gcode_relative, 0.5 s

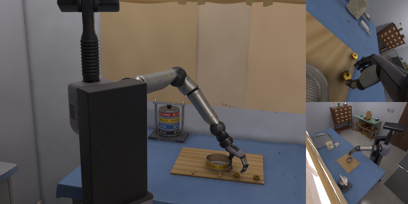R -165 -600 55, 0 0 -100, -91 -41 0, 41, tips 12 13 105, 18 66 106, 3 66 105, -11 66 102. Base. Camera -1193 630 800, 77 -57 -27, -59 -80 0

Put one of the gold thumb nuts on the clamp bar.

G91 G1 X1.5 Y-0.9 Z-0.3 A0.0 B0.0 C0.0 S40.8
